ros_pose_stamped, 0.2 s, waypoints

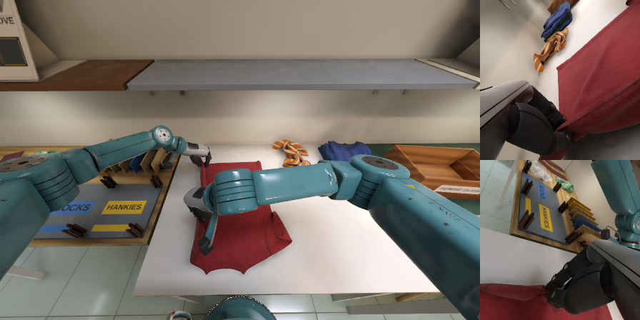R 356 102 913, 0 0 -100, 58 81 0, 0, tips 15 41 124, 23 52 126, 5 40 122. L 625 153 829, 12 -6 -99, -36 93 -10, 0, tips 15 -37 125, 20 -51 126, 6 -49 126. Base. Head 0 46. Camera 158 0 1339, 70 0 -72, 0 -100 0
right_pose: {position: {x: 0.3564, y: 0.1015, z: 0.9126}, orientation: {x: -0.307, y: -0.952, z: 0.000, w: 0.003}}
right_gripper: {position: 0.0000}
right_thumb: {thumb_x: 0.0146, thumb_y: 0.0412, thumb_z: 0.1240}
right_index: {index_x: 0.0228, index_y: 0.0519, index_z: 0.1262}
right_middle: {middle_x: 0.0046, middle_y: 0.0397, middle_z: 0.1221}
left_pose: {position: {x: 0.6253, y: 0.1531, z: 0.8295}, orientation: {x: -0.186, y: 0.980, z: -0.039, w: 0.056}}
left_gripper: {position: 0.0000}
left_thumb: {thumb_x: 0.0152, thumb_y: -0.0371, thumb_z: 0.1248}
left_index: {index_x: 0.0202, index_y: -0.0515, index_z: 0.1256}
left_middle: {middle_x: 0.0060, middle_y: -0.0493, middle_z: 0.1263}
base: {forward: 0.0000, left: 0.0000, turn_left: 0.000}
head: {pan: -0.001, tilt: 0.799}

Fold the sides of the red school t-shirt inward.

right_pose: {position: {x: 0.3564, y: 0.0815, z: 0.8996}, orientation: {x: -0.299, y: -0.954, z: 0.000, w: 0.003}}
right_thumb: {thumb_x: 0.0190, thumb_y: 0.0712, thumb_z: 0.1089}
right_index: {index_x: 0.0182, index_y: 0.0289, index_z: 0.1150}
right_middle: {middle_x: 0.0053, middle_y: 0.0361, middle_z: 0.1198}
left_pose: {position: {x: 0.6253, y: 0.1415, z: 0.8305}, orientation: {x: -0.186, y: 0.981, z: -0.026, w: 0.059}}
left_gripper: {position: 0.0003}
left_thumb: {thumb_x: 0.0190, thumb_y: -0.0706, thumb_z: 0.1089}
left_index: {index_x: 0.0193, index_y: -0.0306, index_z: 0.1155}
left_middle: {middle_x: 0.0049, middle_y: -0.0376, middle_z: 0.1191}
base: {forward: -0.0001, left: 0.0000, turn_left: 0.000}
head: {pan: -0.001, tilt: 0.796}
